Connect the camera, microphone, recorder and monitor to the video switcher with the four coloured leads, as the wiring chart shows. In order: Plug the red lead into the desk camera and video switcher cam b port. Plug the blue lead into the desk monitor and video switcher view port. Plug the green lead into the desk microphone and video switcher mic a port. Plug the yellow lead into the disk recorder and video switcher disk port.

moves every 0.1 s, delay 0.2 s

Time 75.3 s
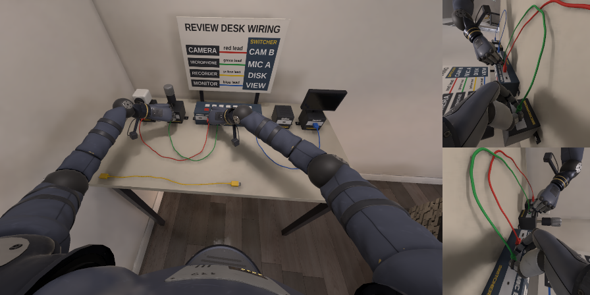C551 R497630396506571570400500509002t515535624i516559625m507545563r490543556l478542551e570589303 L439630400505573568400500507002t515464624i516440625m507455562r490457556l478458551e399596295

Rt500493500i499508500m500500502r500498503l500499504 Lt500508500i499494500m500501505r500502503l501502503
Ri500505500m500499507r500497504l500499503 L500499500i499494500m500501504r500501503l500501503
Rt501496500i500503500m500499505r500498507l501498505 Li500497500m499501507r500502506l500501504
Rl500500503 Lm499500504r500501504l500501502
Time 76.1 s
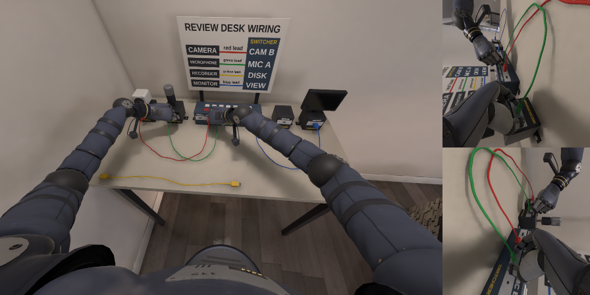C551 R497630396506571570400500509013t515527624i515567625m507543571r490540564l478540557e570589303 L439630400505572569400500507014t515473624i515433625m506456570r490459562l478460556e399596295

R499489487m500501502l501500501 L499488487m500500502r500500502
R500485480500502500500r500500501 L495484479500499500500m500500502
R501485475500505499500l500499501 L490483473500496500500
R500489473500509499500 L487488471500491500500m500500501
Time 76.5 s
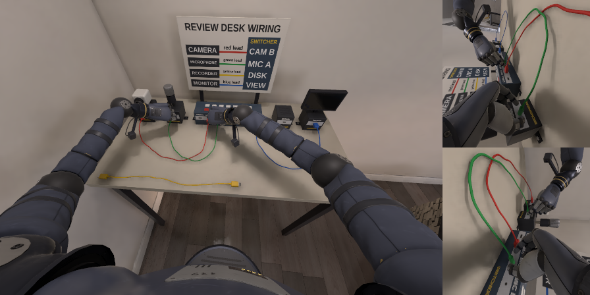C552 R497627392506571570400500509013t515527624i515567625m507543573r490540566l479540558e575589301 L439626396505572569400500507014t515473624i515433625m506456573r490459565l479461559e394595290

R501494473500514500500 L486493473500486500500
R502497474500517500500 L485498474500483500500
R503498477500517500500 L485500477500484500500
R501498486500510500500e501498501 L491500486500490500500
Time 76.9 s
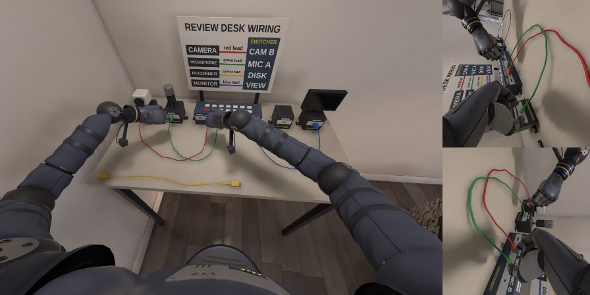C551 R498622380518571568403500525013t515527624i515567625m507543574r490540566l478539559e577596297 L432622384493572569400500490014t515473624i515433625m506456574r490459565l479461559e382592276

R500499495500503500500e510479512
Re512471515 L501500501
Re510470515
R500500500e507469514
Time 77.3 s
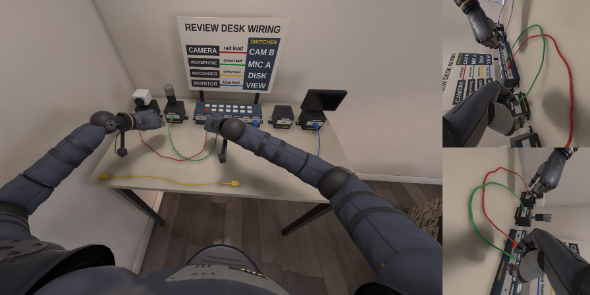C551 R498622375526571565407500537013t515527624i515567625m507543574r490540566l478539559e579591300 L429622379484572567402500478014t515473624i515433625m506456574r490459565l479461559e380590272

Re505467514
R500500498500501500500t500496500i500504500e502471512 L498500497500499500500t500504500i500496500
R502502489499508500500e499489505 L492502489500492500500
R503502479499514500500 L486502480500486500500i500497500
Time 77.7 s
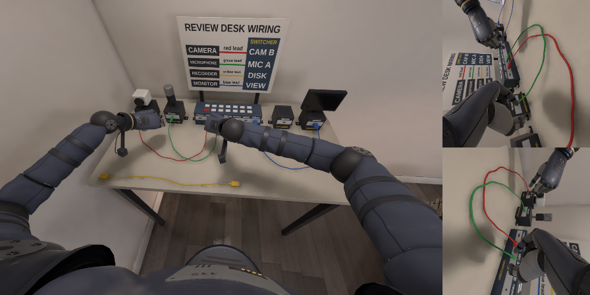C551 R499622374527571565408500538014t515526624i515568625m507543574r490540566l478539559e582578305 L429622379484572567403500477015t515474624i515432625m506456574r490459565l479461559e379590272

R503501473500516500500 L483501475500483500500
R503500473501517500500 L482501475500482500500
R504502474500518499500 L483502476500482500500
R504503475500518499500 L483502477500482501500
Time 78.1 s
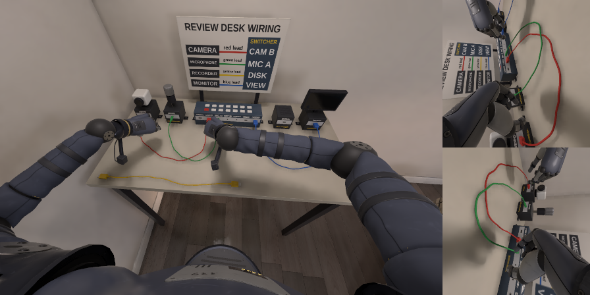C551 R500623365539571558417500555019t515523624i515571625m507543574r490540566l478539559e579582304 L422622370471572563409500458019t515477624i515429625m506456574r490459565l479461559e375589261

R503502475500517500500 L482503477500482501500
R503502474500517500500e483509499 L482502476500482500500
R504501474500518499500 L481502475500482500500
R504502474500518499500 L481502476500482501500
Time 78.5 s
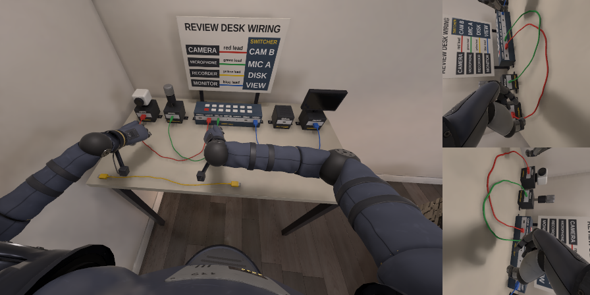C551 R502624353552572546434500575019t515523624i515571625m507543574r490540566l478539559e572587303 L413623359455572553424500435019t515477624i515429625m506456574r490459565l479461559e375593250

R504502474500517499500 L482503477500482501500
R504503475500517499500e482508498 L482503477500482501500
R503503478499515500500e483486509 L484503479500484501500
R498503479499512500500e480449526 L486503481499486500500
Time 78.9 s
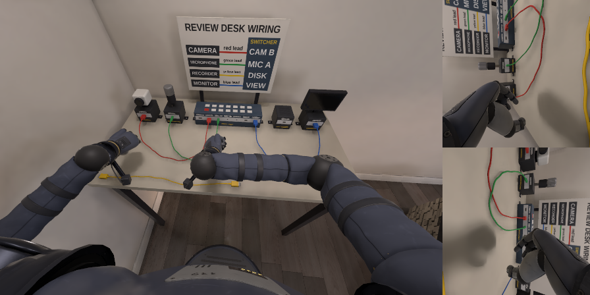C551 R505625342563571531456499590019t515523624i515571625m507543574r490540566l478539559e565591302 L405624348442572539444500417019t515477624i515429625m506456574r490459565l479461559e380599241

R502503481500514499500e473427530 L486504482499486500500
R507504480500517499500e471439519 L484506480500484501500
R507504478499518500500e470458508 L483505478500483501500
R506504477499517500500e473470503 L484505477500483500500
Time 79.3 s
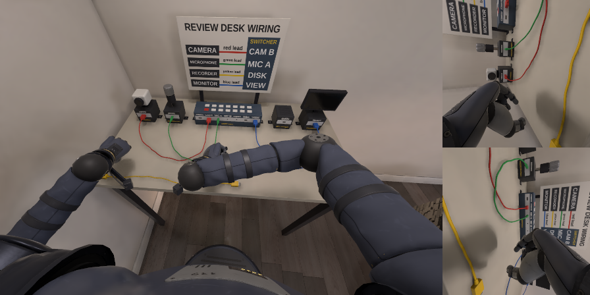C552 R506626332568571518476499597019t515523624i515571625m507543574r490540566l478539559e554568312 L398625339435571525464500407019t515477624i515429625m506456574r490459565l479461559e384604234

R505504479499516500500e476480500 L486505479500485500500
R503505483499513500500e481487499 L488506483499488501500
R502504488499509500500e488493499 L491505489499491501500
Re494497499 L496503495500495500500
